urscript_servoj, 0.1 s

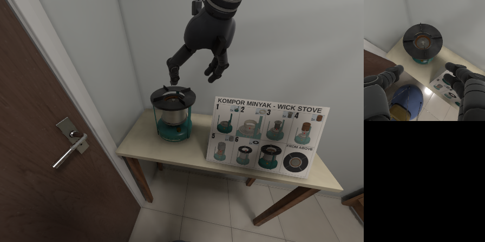R joints 147 31 -95 133 -65 23 -97, 526 24 387, 43 24 -87, 49 -87 0, 100, tips 0 -62 177, 15 60 179, -15 60 178. Torso joints 510. Base. Head 8 40. Camera 137 7 536, 76 10 -65, 13 -99 0
servoj([2.5641, 0.5384, -1.6580, 2.3142, -1.1372, 0.3979, -1.6926])
rq_move(88)
set_thumb([0.000, -0.062, 0.177])
set_index([0.015, 0.060, 0.179])
set_middle([-0.015, 0.060, 0.178])
set_torso([0.510])
set_base([0.000, 0.000, 0.0000])
set_head([0.1343, 0.7003])

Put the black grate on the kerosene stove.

servoj([2.5698, 0.5478, -1.6537, 2.3220, -1.1336, 0.4006, -1.6812])
rq_move(87)
set_middle([-0.015, 0.061, 0.178])
set_base([0.000, 0.000, -0.0003])
